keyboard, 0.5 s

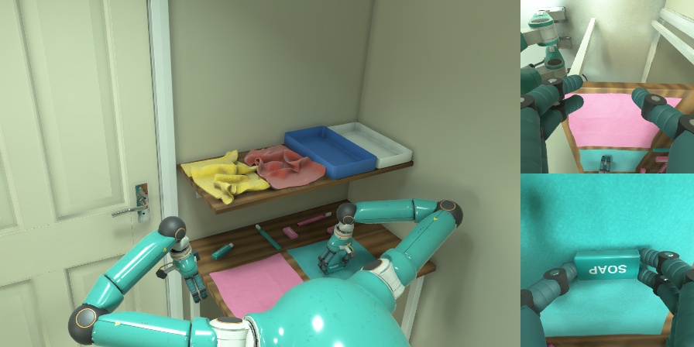R 297 1048 1350, -7 99 11, -89 -1 -46, 61, tips 0 -39 145, 12 39 147, -12 39 147. L -154 946 1092, 22 97 14, -47 -2 88, 49, tips 0 34 145, 12 -32 147, -12 -32 147. Base. Camera 1069, 2 46 89, 100 -4 0

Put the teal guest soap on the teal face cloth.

R> z9 thumb 0 -14 1 index 0 11 0 middle 0 12 1
